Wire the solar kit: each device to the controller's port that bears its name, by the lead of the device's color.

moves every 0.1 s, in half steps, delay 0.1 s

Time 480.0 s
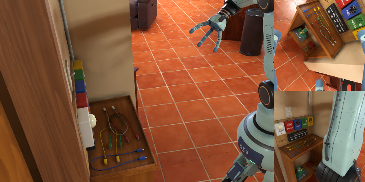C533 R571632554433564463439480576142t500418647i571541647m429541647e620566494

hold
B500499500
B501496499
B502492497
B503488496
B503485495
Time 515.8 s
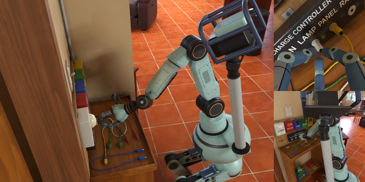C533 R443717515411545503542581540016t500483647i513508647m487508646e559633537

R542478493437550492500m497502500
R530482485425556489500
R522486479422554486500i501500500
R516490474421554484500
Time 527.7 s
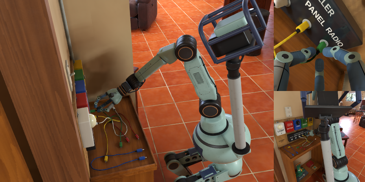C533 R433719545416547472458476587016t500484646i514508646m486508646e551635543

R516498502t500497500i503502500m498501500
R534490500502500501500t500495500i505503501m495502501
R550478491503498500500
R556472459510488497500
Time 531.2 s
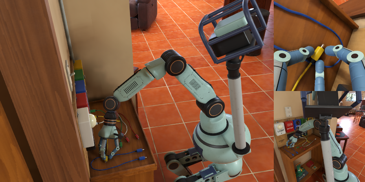C533 R449736471483582445405472486024t500480646i518510647m483511647e533647529

R498502499t500504500i496497500m504497500
Rt500505500i495498500m504497500
Rt500501500i495498500m500499500
R500502500t500499500i495498500
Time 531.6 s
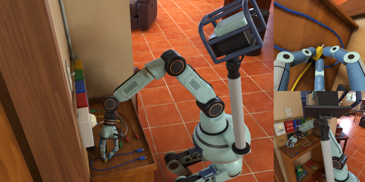C533 R449736471484582445405472486015t500485647i513507647m486509647e533647529

Ri495497500
R500504500t500502499i497498498m504497498
Rt500507497i493496495m509494495
Rm509495496
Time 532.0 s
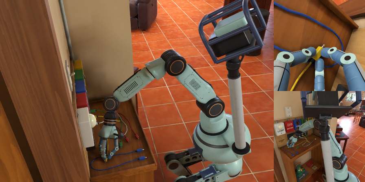C533 R449736471483582445405471486012t500485647i510506647m486508647e533647529

hold
Ri495497498
Rm506494497
Rt500506498m506494496
R500502500
R502492501
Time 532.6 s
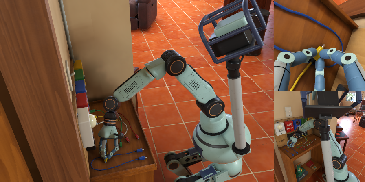C533 R449736471483582445405471487009t500486646i508505645m488508647e533647529

R503480500
R504466501t500507497i498498499m507492496
R506462502t500508496m508491495
R506474502t500509496i498498499m510491494
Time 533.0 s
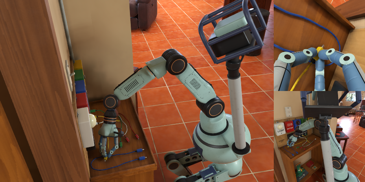C533 R449732471483582445405472486007t500486647i505503644m488508646e535645530

Rt500509495m510490493
hold
hold
R499474502499502504500t500512494i495497497m513488491
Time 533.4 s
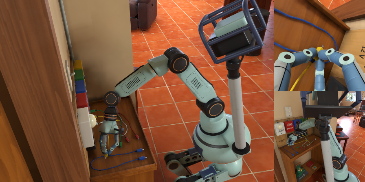C533 R450729471483582445405472486006t500487646i505503644m488508646e537644530

R499444504498502510500i494497497m513487491
R501420516495506514500t500513493m513486490
R502408528494512513500i496498498
R502406543495518511500
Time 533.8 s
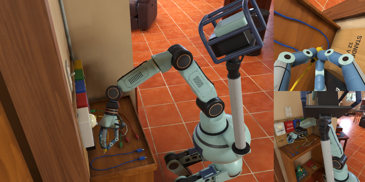C533 R450718472477580444407465489005t500487646i503502644m488508646e543640532

R500414556495522511500
R499422570496528509500t499513493i498499499m513485490
R499434578495530507500
R499446588495532504500t499514492m515485488
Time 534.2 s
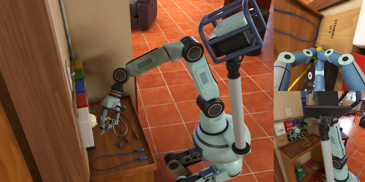C533 R450699484462575446409458506005t500487646i503502644m488507646e556633538

R498456594496536502500t499514492i499499499m514485489
R498464596496538502500t499515492i498499499m515484488
R499472599497538500500t499516491i496498498m516483487
R497478601497538500500t499518490i494496497m518482485
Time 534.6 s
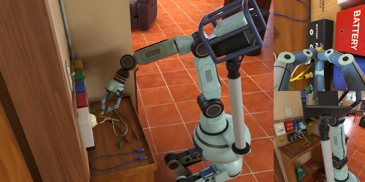C533 R449689505447572455415457531005t500487646i504502643m488507646e568630540

R496484603496540499500t499519489i494496496m519481484
R496486603496540499500t499519489
R496490603496538499500t499518490i495497497
R492492602497538500500t499518489m518481484
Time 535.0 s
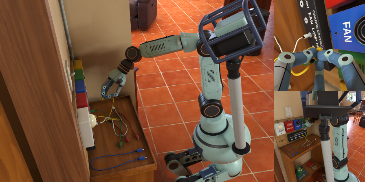C533 R448685527436571469428458555004t500487646i503502643m488507646e574629539

R488492604496538502500t499519489i496498498
R481494604496536502500t499519489i497498498
R475496602496534502500t499518489i497498499
R464500597497530500500t499518489i498498499
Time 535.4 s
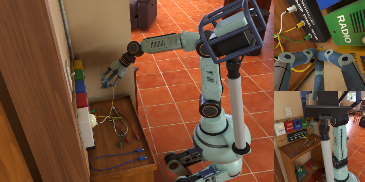C533 R446683550429569485446461574004t500487646i503502643m488507646e573629538

R454506590497526500500t498518489i498499499
R442512569496520502500t498519489
R435516547496512502500t498516491i499499500m516483487
R441516522t498518489i498499499m517482485
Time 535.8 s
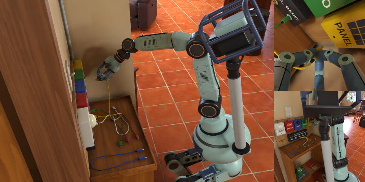C533 R436683569427568496461463584004t500487646i503502643m488507646e563631541

R455512505t499516491i499499500m516483487
R475506497502498501500t499513493i501500500m513485490
Rt499513493
Rt499515492m515485488
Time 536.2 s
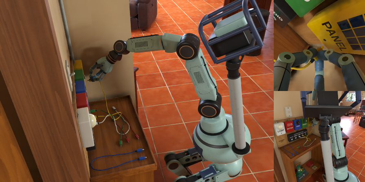C533 R426686572427568497462463585004t500487646i503502644m488507646e553634545

Rt499515492i499500500
hold
hold
R497502500500494500500
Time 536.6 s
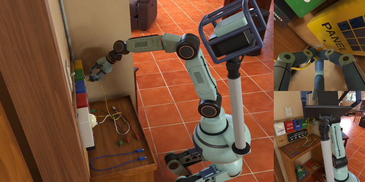C533 R426686572427568496462463585005t500487646i504502644m488507646e553634545

R494502498500488500500
R490500498499486502500
R491498496500486503500
R492500497
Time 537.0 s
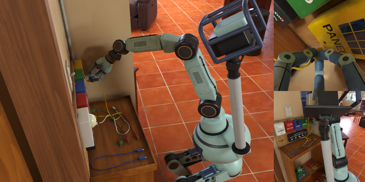C533 R425686571427568492457463583005t500487646i504502644m488507646e552635546

R492502497
R491500499
R491500499
R492500497
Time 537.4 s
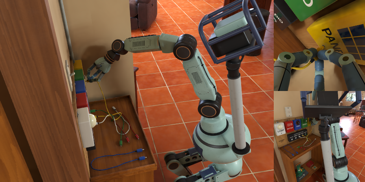C533 R423686570427567489454462580005t500487646i504502644m488507646e550636546

R492500497t499515492i499499500m515484488
Rt499517490i498498499m517483486
Rt499518490i496497498m519482485
Rt498518489i495497497
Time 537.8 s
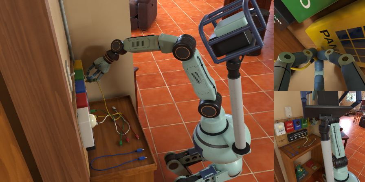C533 R422686570427567489454462580004t500487646i504502644m488506646e549636547

Rt498518489i496497498
R496502499t498523486i493495495m523480480
R493504500t498525484i490494493m526478477
R491506499t498525483m527478476
R490508498t498524484m526478476
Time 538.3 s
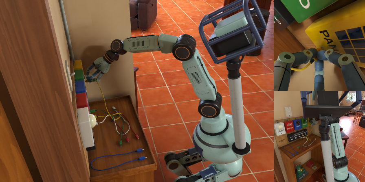C533 R422686570427567489454462580004t500487646i503502644m488506645e549636547

R490508498t498524485m525479478
R487510498t498524485i491494494
R485510497t498524485
Rt498524485
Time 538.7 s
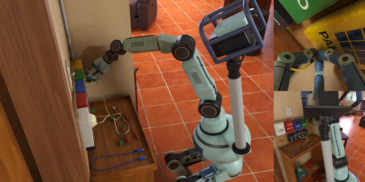C533 R421686570426567489454462580004t500487646i504502644m488506645e548636547

R493510500500500497500t499519489i494496496m520483484
R497506500t500507497i498499499m507494496
R503502502t500499500i501500500m499500500
R506502502t500498500i502501500m498500500
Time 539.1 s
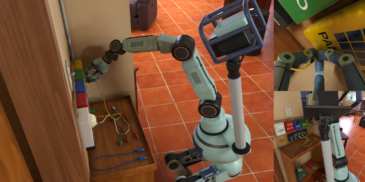C533 R421686570427567489454463580005t500487646i504502644m488507646e548637547

R506500502499498502500
R510500502497496508500
R515502503492496514500
R518502505490496517500
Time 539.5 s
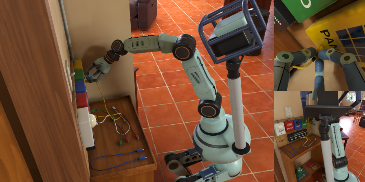C533 R423687570425564486454462580009t500485646i506503644m486508646e549636547

R518502505491496520500
R517502504491496520500i506503501m501500500
R515502503492494519500t500499500i507504502
R509502504495496511500t500499501m500501501
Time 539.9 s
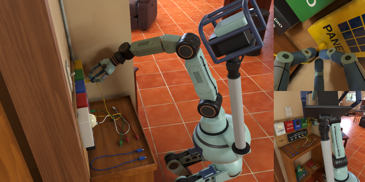C533 R426686571417551480457462581011t500485646i508505644m486507646e554634546

Ri504503502
hold
hold
R502500501t500501499m501499499
R503502502t500503499i498498499m503498499
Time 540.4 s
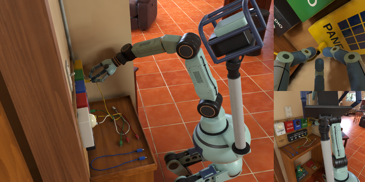C533 R427687571415548478457461582016t500484647i514508646m486508647e554634546

R509502504t500501499i499499499m502499499
R518498503t500497500i502501500m498501500
R538488505502502501500t500494501i505503501m495503501
R562480502507502500500i505503501m495503501
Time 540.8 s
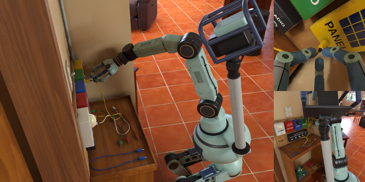C533 R430686572415548478457461582016t500484646i514508646m487508646e556633545

R585474484517494500500t500497500
R593472458527480500500
R571480423533464499500t500499500
R542492395537448497500
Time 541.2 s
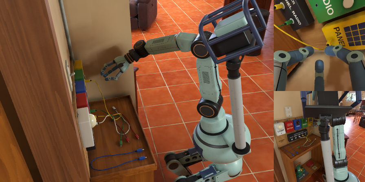C533 R448681566417551478451449571025t500480646i518510647m482510647e570630537

R523500384540438496500
R521502380540432496500
R527502382538426498500
R536502383537422499500
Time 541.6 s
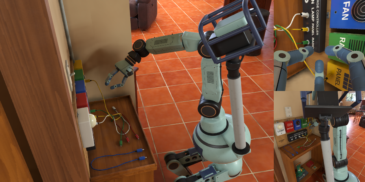C533 R454681541432562460427436525025t500479647i518510647m482510647e577629535

R545504387534422500500
R552508392530424499500
R550530401525424493500
R543558415520430485500
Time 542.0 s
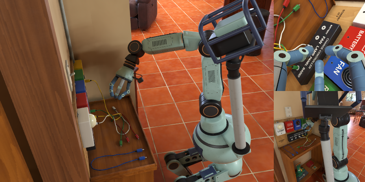C533 R465683517459574446429437468025t500479647i518510647m482510647e576628538

R533590433517440475500
R525608451512452469500
R515618469506470467500
R508618481500488468500
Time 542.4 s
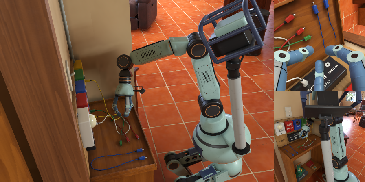C533 R472704504496584446439455435025t500479647i518510647m482510647e562631540

R505610489498496472500
R503600492500498476500
R501578496501500481500
R500556497502500487500
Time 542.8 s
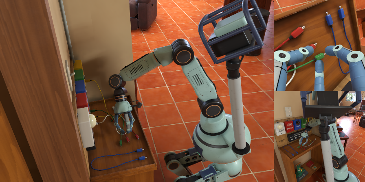C533 R474726502515582446434468432025t500479647i518510647m482510647e545638539

R500530500500500493500
hold
hold
hold
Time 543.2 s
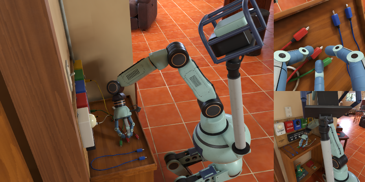C533 R474732501519582446432471433025t500479647i518510647m482510647e539641539

R496506499
R494514498501502498500
R496518499
R498516499
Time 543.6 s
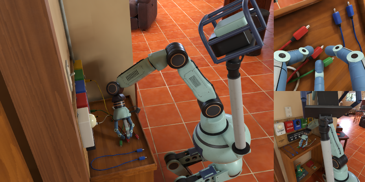C533 R473733501519582446432471433025t500479647i518510647m482510647e538642539

R500514500
R500510500
R500506500
hold
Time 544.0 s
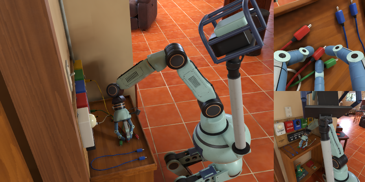C533 R473736501519582446431472433024t500480646i518510647m483510647e537643538

Rm499500500
hold
Rt500503501i495497500m504497500
R498502499
Rt500504501i495497500m504497500
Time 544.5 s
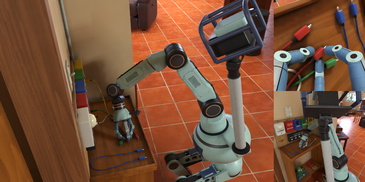C533 R473736501519582446431472433020t500482646i516509647m484510647e537643538

R500500500t500505500i495497500m504497500
R500502500t500505500i495497500m504497500
Rt500500499i495497500m500499500
Rt500501499i498499499m502498499
